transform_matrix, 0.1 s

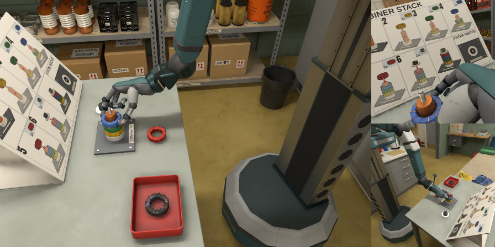R 722 -23 75, 66 50 -57, 61 -80 0, 33, tips 14 13 124, 15 78 125, 6 44 63. Camera 746 594 614, -26 -67 -69, -93 36 0
matrix: 0.452 0.605 0.656 0.722 0.341 -0.796 0.500 -0.023 0.824 -0.002 -0.566 0.075; gripper: 0.033; thumb: 0.014 0.013 0.124; index: 0.015 0.078 0.125; middle: 0.006 0.044 0.063

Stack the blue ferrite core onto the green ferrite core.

matrix: 0.452 0.603 0.657 0.721 0.342 -0.797 0.497 -0.023 0.824 0.000 -0.566 0.074; gripper: 0.018; thumb: 0.015 0.027 0.122; index: 0.016 0.065 0.123
